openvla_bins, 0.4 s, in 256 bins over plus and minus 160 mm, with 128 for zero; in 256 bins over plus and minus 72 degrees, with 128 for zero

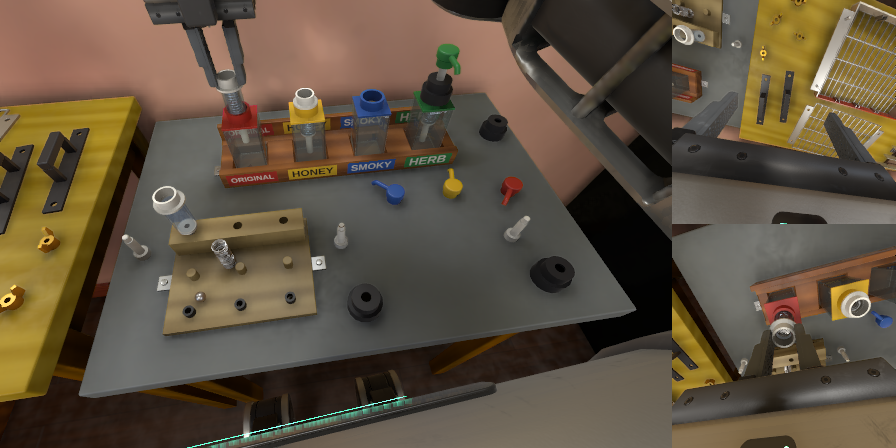R -148 -202 414, 0 56 83, 99 -12 8, 26. L -439 -125 209, 0 56 83, -98 17 -11, 110. Base. Head -11 56. Camera 1210, 0 -56 -83

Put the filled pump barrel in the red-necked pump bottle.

128 130 131 128 128 128 48 128 128 128 128 128 128 255 128 128 128 128 128
